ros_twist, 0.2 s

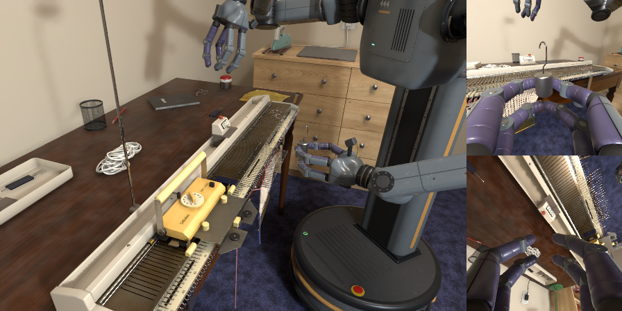R 582 -203 1039, 32 7 -94, -19 98 0, 30, tips 22 -25 176, 22 24 176, -22 24 176, -22 -24 176. L 411 33 815, 35 -94 -6, -94 -35 -2, 24, tips 22 21 174, 22 -23 175, -22 -6 170, -22 6 170. Camera 952 724 1278, -36 -80 -48, -91 41 1

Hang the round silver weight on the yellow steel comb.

right_twist: {linear: {x: 0.015, y: -0.031, z: 0.003}, angular: {x: -0.03, y: -0.01, z: 0.06}}
right_gripper: {position: 0.030}
right_thumb: {thumb_x: 0.000, thumb_y: 0.000, thumb_z: 0.000}
right_index: {index_x: 0.000, index_y: 0.000, index_z: 0.000}
right_middle: {middle_x: 0.000, middle_y: 0.000, middle_z: 0.000}
right_ring: {ring_x: 0.000, ring_y: 0.000, ring_z: 0.000}
left_twist: {linear: {x: 0.001, y: 0.012, z: -0.156}, angular: {x: -0.06, y: -0.11, z: -0.26}}
left_gripper: {position: 0.010}
left_thumb: {thumb_x: 0.000, thumb_y: 0.000, thumb_z: 0.000}
left_index: {index_x: 0.000, index_y: 0.000, index_z: 0.000}
left_middle: {middle_x: 0.000, middle_y: 0.000, middle_z: 0.000}
left_ring: {ring_x: 0.000, ring_y: 0.000, ring_z: 0.000}
